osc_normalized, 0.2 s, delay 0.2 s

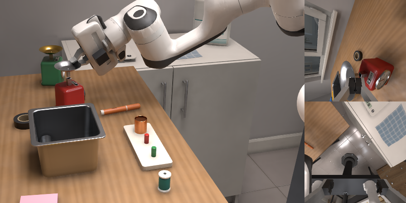R 667 -155 345, 0 0 -100, 0 -100 0, 80. L 799 255 141, 54 68 -50, -4 -57 -82, 2. Camera 152 1243 601, 34 -83 -45, -92 -39 3

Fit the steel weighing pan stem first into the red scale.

[0.000, 0.000, 0.000, 0.000, 0.000, 0.000, -1.00, -0.004, 0.004, -0.031, 0.000, 0.000, 0.000, 0.99]
